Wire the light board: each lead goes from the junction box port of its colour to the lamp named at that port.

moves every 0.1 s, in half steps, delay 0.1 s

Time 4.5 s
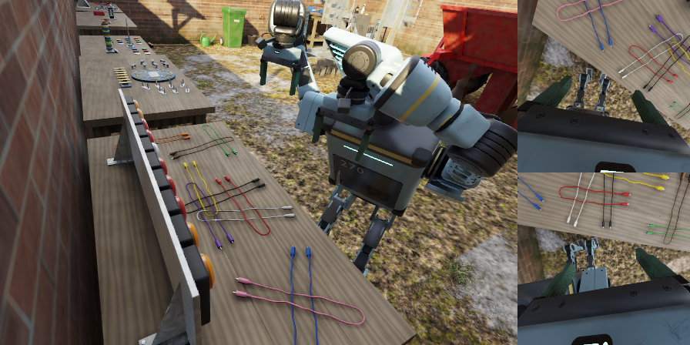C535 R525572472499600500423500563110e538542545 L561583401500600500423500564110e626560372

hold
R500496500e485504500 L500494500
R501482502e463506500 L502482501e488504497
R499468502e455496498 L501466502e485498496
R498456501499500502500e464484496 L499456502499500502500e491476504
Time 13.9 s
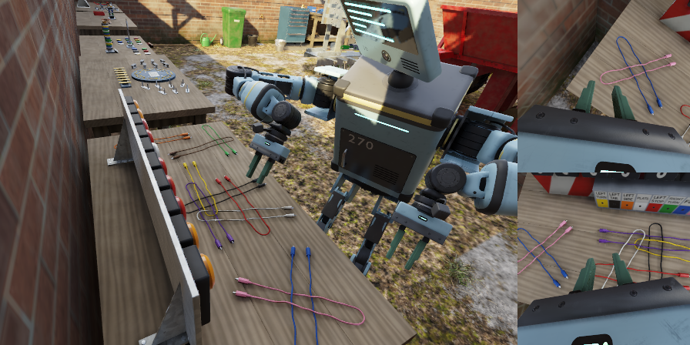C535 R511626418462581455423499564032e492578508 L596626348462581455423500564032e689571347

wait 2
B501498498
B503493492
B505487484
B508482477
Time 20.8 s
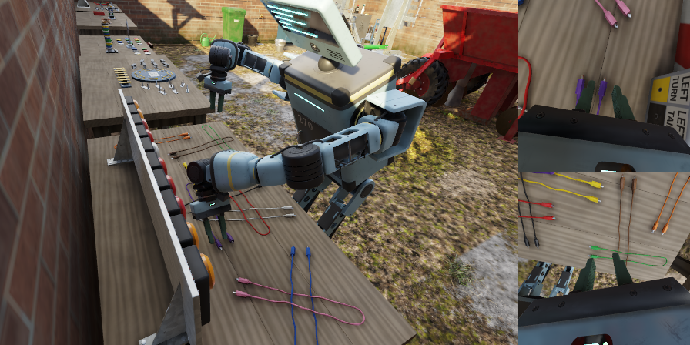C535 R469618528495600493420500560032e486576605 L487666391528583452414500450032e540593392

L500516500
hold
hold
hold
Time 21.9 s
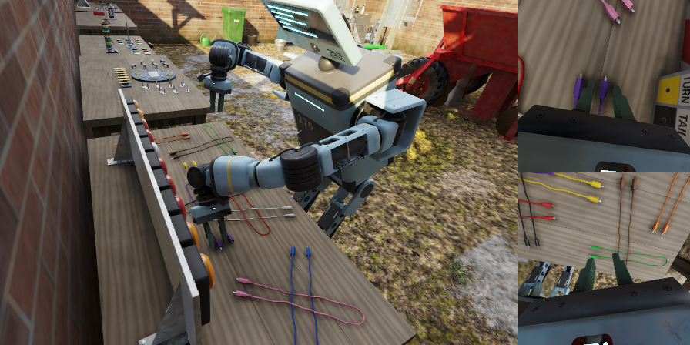C535 R469618528495600493420500560032e486576605 L488669391528583451414500450032e540595393

hold
hold
hold
hold
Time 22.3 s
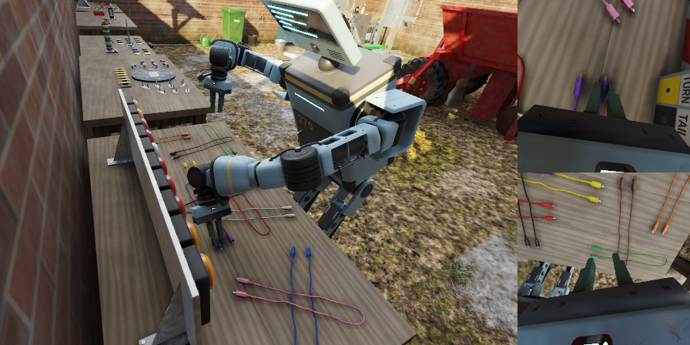C535 R469618528495600493420500560032e486576605 L488669391528583452414500450012e540595393

hold
L509486505
L523460512500502500500
L535432519504510500500
L546418525510522499500
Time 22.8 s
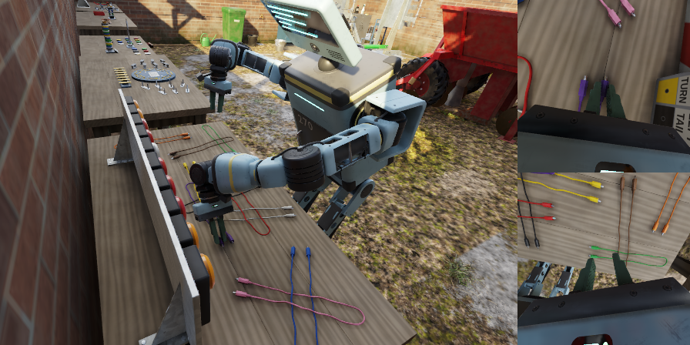C535 R469618527495600493420500560032e486576605 L490665392527583451413499450012e541592390

L546416525513534500500
L537426520518546501500
L528438515516554500500
L522448514515558501500
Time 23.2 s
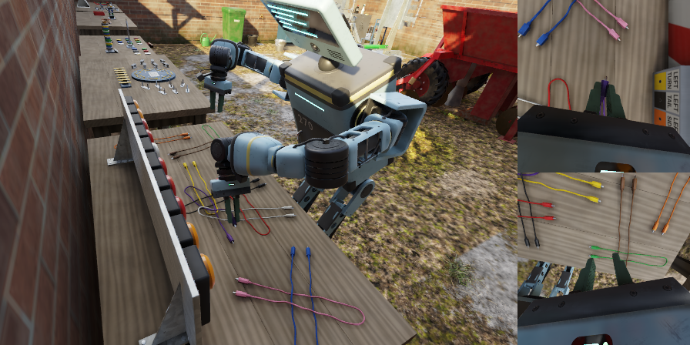C535 R469618527495600493420500560032e486576605 L499648397515588454403502474012e551580378

L517454511511560504500
L511460508507560504500e549468469
L506466506504560505500
L503468504501560507500
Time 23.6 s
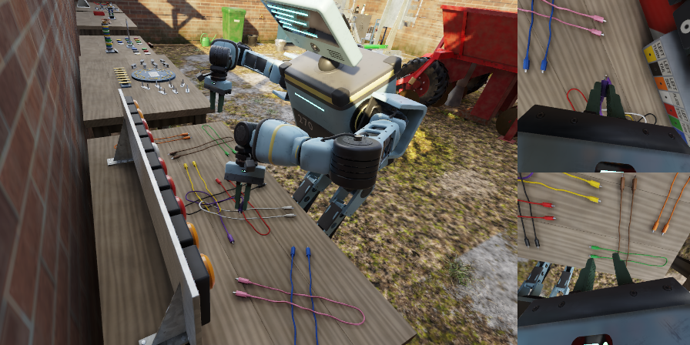C535 R469618527495600493420500560032e486576605 L503637400493591460402501520012e562572370

L499470502496560507500
L494474499493560508500
L486476497490560510500
L479476493487558511500
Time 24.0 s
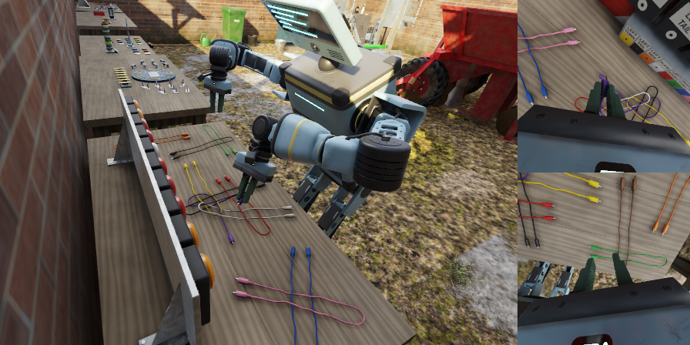C535 R469618527495600493420500560032e486576605 L503631400471590467421497562012e573569364

L469478485487548511500e534492487
L459484480489536508500
L462488482491522504500
R500500500 L480494491496508503500
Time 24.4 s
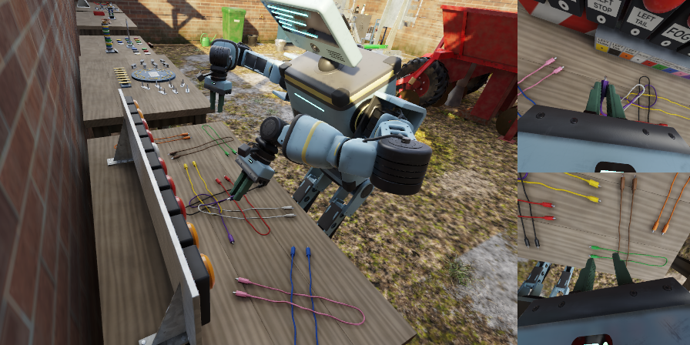C535 R469618527495600493420500560032e486576605 L496626397453584473449499586012e580568362

hold
hold
L502500501500500500500
hold
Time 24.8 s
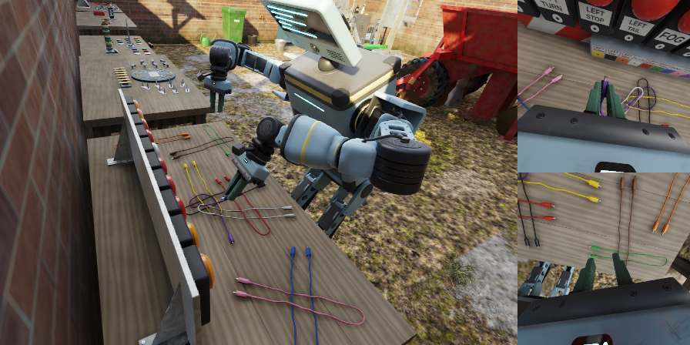C535 R469618527495600493420500560032e486576605 L494625396451583473453500588012e580568362

hold
hold
B500498500
B500495500
B500491500
